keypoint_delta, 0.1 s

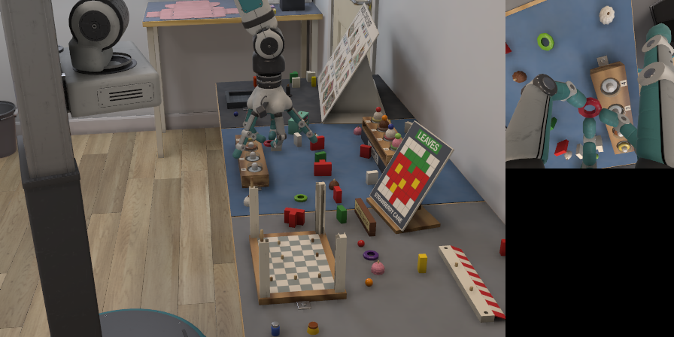R 26 650 1544, 0 100 -1, -41 1 91, 26, tips 0 -21 132, 102 -34 138, 12 17 132, -12 16 132, -102 -33 139. Base. Camera 756, -1 42 91, 100 3 0

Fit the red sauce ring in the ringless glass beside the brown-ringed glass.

R474509544493501516505500489t500503498i500500500m499498499r501498499l500500500 B500500500
